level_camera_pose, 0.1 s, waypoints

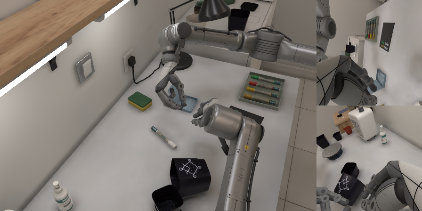R 60 646 719, 56 65 -51, -82 34 -47, 0, tips 18 44 133, 26 60 135, 7 57 135, -11 43 71. L 110 668 667, -55 70 45, -66 -4 -75, 4, tips 17 -42 133, 26 -64 136, 6 -60 136, -11 -45 65. Camera 1608, -2 67 74, 100 3 0
R515662430556565449418534453000t500500500i500500500m500500500r500500500 L527667417445570545434496425004t500500500i500500500m500500500r500500500

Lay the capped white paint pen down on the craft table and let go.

R513663430551575457417528451032t497482501i500516501m500518501 L527665409445571545434496425045t496523500i500482500m500478500r500501506
